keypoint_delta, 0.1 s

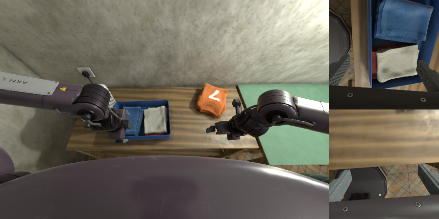R 261 542 198, 0 97 24, 100 0 2, 110. L -178 533 213, 0 96 28, 0 -28 96, 110. Base. Head 0 60. Camera 759, 0 87 50, 100 0 0

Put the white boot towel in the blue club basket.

done
